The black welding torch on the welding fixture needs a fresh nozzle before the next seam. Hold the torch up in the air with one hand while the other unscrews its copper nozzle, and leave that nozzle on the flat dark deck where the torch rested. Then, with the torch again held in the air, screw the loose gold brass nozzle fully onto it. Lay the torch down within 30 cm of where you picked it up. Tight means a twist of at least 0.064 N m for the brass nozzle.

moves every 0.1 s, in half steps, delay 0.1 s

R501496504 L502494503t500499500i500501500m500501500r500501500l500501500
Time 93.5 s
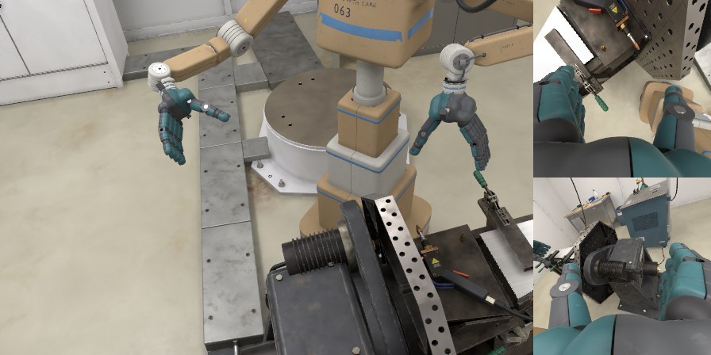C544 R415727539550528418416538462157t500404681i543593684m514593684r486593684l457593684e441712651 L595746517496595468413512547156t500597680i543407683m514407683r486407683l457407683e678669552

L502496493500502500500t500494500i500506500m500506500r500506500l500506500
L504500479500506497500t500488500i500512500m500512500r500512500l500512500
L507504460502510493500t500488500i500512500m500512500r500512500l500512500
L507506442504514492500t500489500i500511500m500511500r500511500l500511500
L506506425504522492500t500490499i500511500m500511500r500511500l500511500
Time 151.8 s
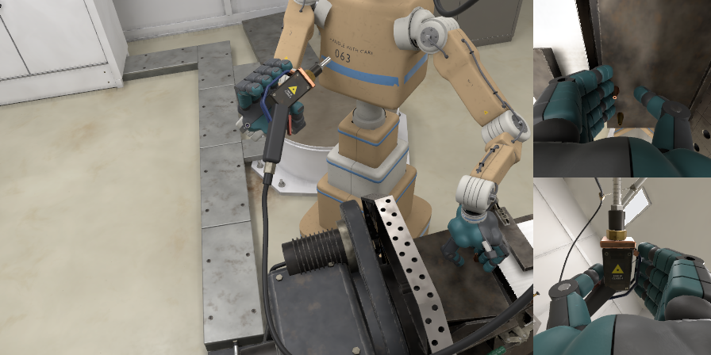C544 R482650469533426441442435549055t500456680i543537683m514537683r486537683l457537683e479719588 L602793458514599501402514487035t500535680i543474683m514474683r486474683l457474683e637739528

Lt500496500
Lt500496500
Lt500496500
hold
hold
hold
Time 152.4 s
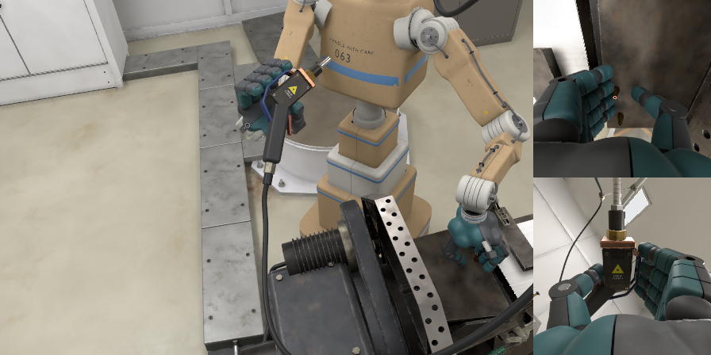C544 R482650469533426441442435549055t500456680i543537683m514537683r486537683l457537683e479719588 L602793458514599501402514487030t500530680i543474683m514474683r486474683l457474683e637739528

L500486503t500499501
L498476504
L496462505
L495452506
L491452522
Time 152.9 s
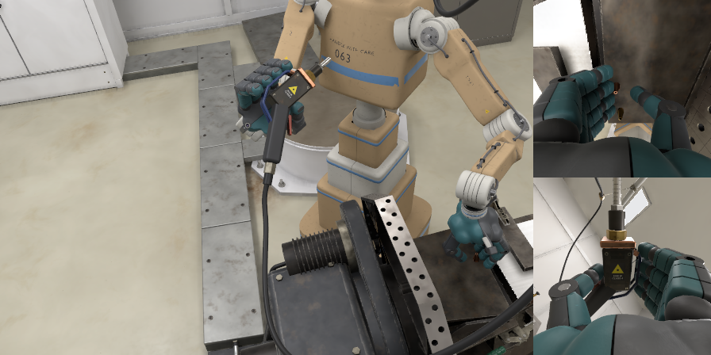C544 R482650469533426441442435549055t500456680i543537683m514537683r486537683l457537683e479719588 L601786458514599501402514487029t500529681i543474683m514474683r486474683l457474683e638737526

L489460546
L492474559t500500499
Rt500529494m500487496r500487496 L495488559
L495500554503502500500
L497502545
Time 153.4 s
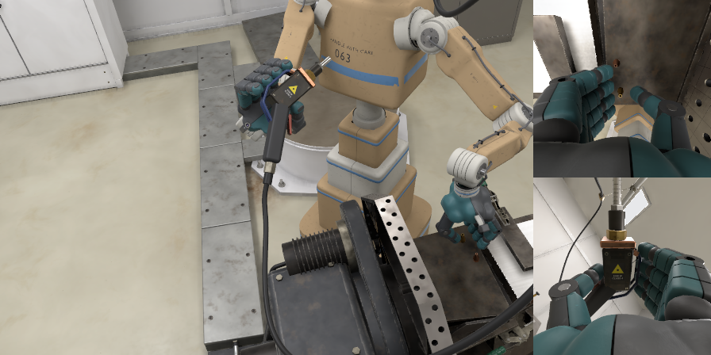C544 R482650469533426441442435549055t500456680i543537683m514537683r486537683l457537683e479719588 L598781472514599500402514488029t500529680i543474683m514474683r486474683l457474683e646735530

L498506534
L500506523
L501504514
hold
L501496504
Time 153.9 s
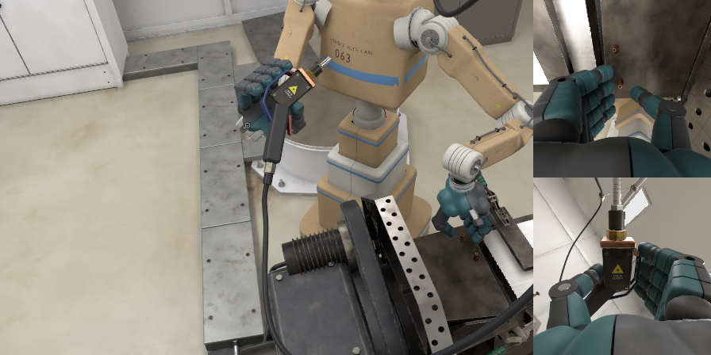C544 R482650469533426441442435549055t500456680i543537683m514537683r486537683l457537683e479719588 L598783477514599501402514488029t500529680i543474683m514474683r486474683l457474683e648735532

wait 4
L501496502
hold
hold
hold
L501498502
L503502500
